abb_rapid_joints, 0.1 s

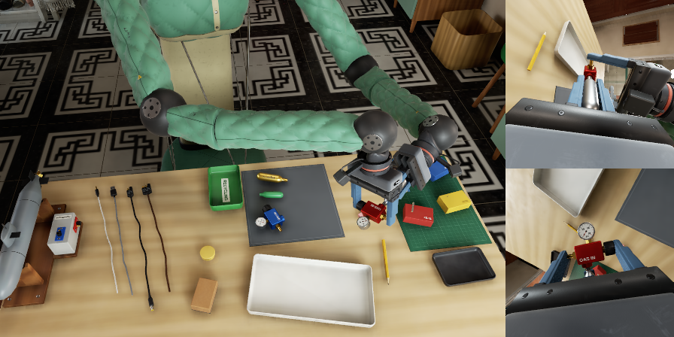R joints 64 -6 -62 65 -139 91 122, 901 272 129, 28 7 -96, -85 -44 -28, 82. L joints 24 31 -6 92 -92 63 -165, 886 316 143, 53 -79 -30, -16 -44 88, 21. Torso joints 696. Camera 1373 -118 920, -64 15 -76, 24 97 -2
T_ROB_R: MoveAbsJ [64.2,-5.7,-62.3,65.1,-139.4,91.0,121.7], vmax, fine, tool0;
T_ROB_R: g_MoveTo 82.3;
T_ROB_L: MoveAbsJ [24.2,30.9,-6.4,92.4,-92.3,62.5,-164.6], vmax, fine, tool0;
T_ROB_L: g_MoveTo 21.2;
Set_torso [695.6];

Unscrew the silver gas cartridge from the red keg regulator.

T_ROB_R: MoveAbsJ [64.2,-5.7,-62.3,65.2,-139.4,91.1,121.7], vmax, fine, tool0;
T_ROB_R: g_MoveTo 72.5;
T_ROB_L: MoveAbsJ [24.2,30.9,-6.4,92.3,-92.2,62.7,-160.8], vmax, fine, tool0;
T_ROB_L: g_MoveTo 0.2;
